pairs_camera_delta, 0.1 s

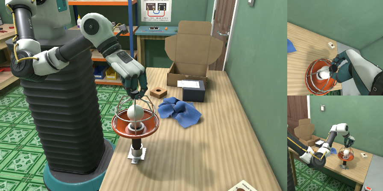R -27 -8 645, 6 86 51, 84 23 -49, 19, tips 15 27 124, 25 61 126, 6 61 125, -10 43 56, -22 42 51. Base. Camera 574, -1 -87 -49

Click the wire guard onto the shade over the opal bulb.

position x=-1 y=+12 z=+7 rotation rx=+0.2 ry=-0.2 rz=+0.3 grip=-15 thumb thumb_x=+5 thumb_y=+39 thumb_z=-17 index index_x=-5 index_y=-21 index_z=-9 middle middle_x=+0 middle_y=-15 middle_z=-7 ring ring_x=+0 ring_y=+0 ring_z=+0 little little_x=+0 little_y=+0 little_z=+0
